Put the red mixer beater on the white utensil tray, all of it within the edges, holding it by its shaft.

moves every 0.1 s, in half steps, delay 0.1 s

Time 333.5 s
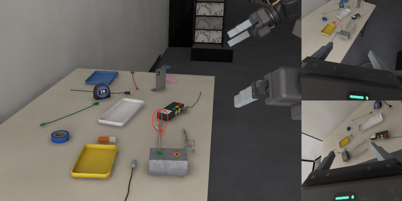C522 R563561533414551496522543587110e680516558 L552561395478556580598514517110e575485288

hold
B504500506
B514500520
R496500498 B527501538
L488504496 B538502554
R482504494 B544502561
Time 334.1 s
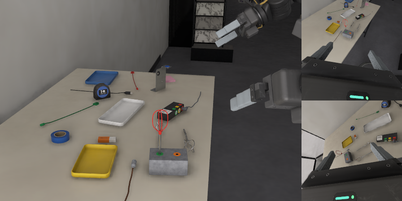C522 R547560526414551490515543589110e666516559 L547560388472556578596514524110e575485285

B544502560
B538502554
R510496502 B528501541
B515501520
R512496506
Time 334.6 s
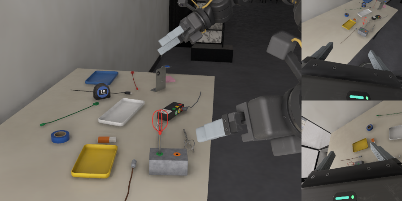C522 R504561503418552474499543590110e614516559 L530561367459556572590513542110e581486271

R510498508 L508496508
hold
R500500500
hold
L498502496
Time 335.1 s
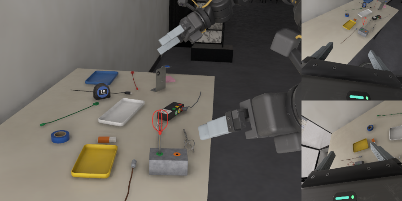C522 R505561504418551474499543590110e612516558 L531561368458556572590514542110e580485271

hold
hold
hold
hold
R504524488502490504487
